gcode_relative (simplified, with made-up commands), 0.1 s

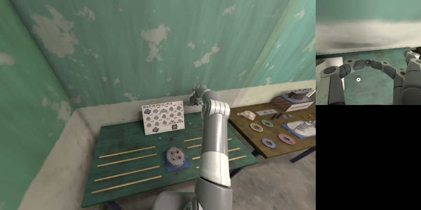R 904 -177 169, 46 -5 -89, 8 -99 10, 14, tips 0 -22 158, 30 104 172, 0 16 161, -30 105 171. Base. Camera 26 159 864, 78 2 -63, 3 -100 0

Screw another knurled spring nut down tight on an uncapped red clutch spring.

G91 G1 X-13.9 Y1.0 Z8.2 A-2.7 B1.5 C4.9 S0.2
M100 (index) 0.0 -1.4 0.9
M100 (ring) 0.0 -1.5 1.1
